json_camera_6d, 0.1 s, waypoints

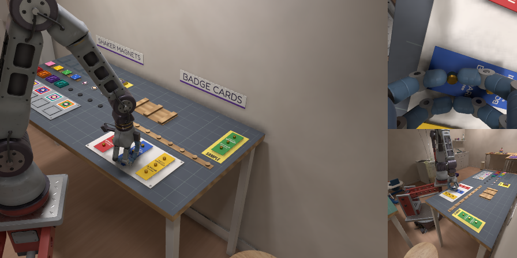R -235 111 1282, -3 80 60, 31 -56 76, 10, tips 18 -13 131, 18 13 131, -18 8 130, -18 -8 130. Base. Camera 1657, 5 -81 -58
{"arm": {"position": [-0.235, 0.111, 1.282], "rotation": [-0.949, -0.209, 0.236, 0.314, -0.562, 0.765], "gripper": 0.010, "thumb": [0.018, -0.013, 0.131], "index": [0.018, 0.013, 0.131], "middle": [-0.018, 0.008, 0.130], "ring": [-0.018, -0.008, 0.130]}, "base": [0.000, 0.000, 0.000]}

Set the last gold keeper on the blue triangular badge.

{"arm": {"position": [-0.235, 0.111, 1.282], "rotation": [-0.949, -0.209, 0.236, 0.314, -0.562, 0.765], "gripper": 0.018, "thumb": [0.018, -0.016, 0.131], "index": [0.018, 0.017, 0.131], "middle": [-0.018, 0.010, 0.130], "ring": [-0.018, -0.010, 0.130]}, "base": [0.000, 0.000, 0.000]}
